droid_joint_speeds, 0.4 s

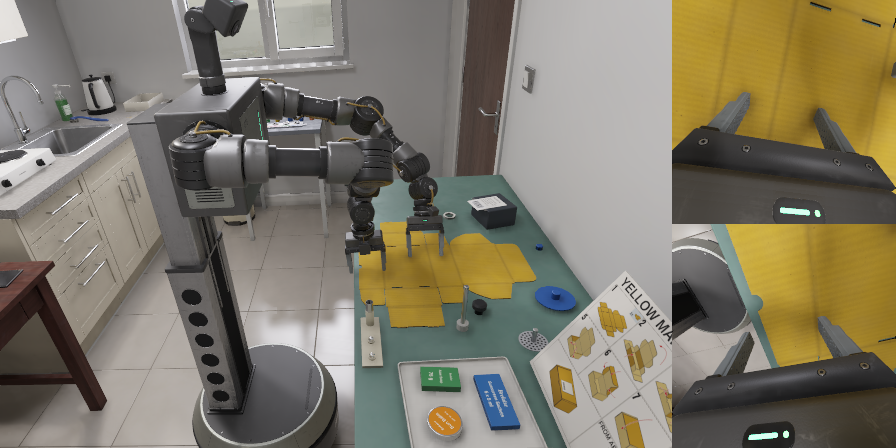R joints 86 -5 -126 97 -56 -12 100, 421 -18 29, 6 0 -100, 100 1 6, 90. L joints 79 11 -128 60 -22 25 64, 611 69 18, 1 -50 -86, -100 -1 0, 90. Torso joints 809. Base. Camera 430 -1123 829, -8 86 -50, 100 5 -7

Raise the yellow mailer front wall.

[-0.07, -0.01, -0.03, -0.13, 0.04, 0.00, -0.10, 0.18, -0.01, -0.01, 0.00, -0.03, 0.00, 0.01, -0.01, 0.18, 0.000, 0.000, 0.000, 0.000]
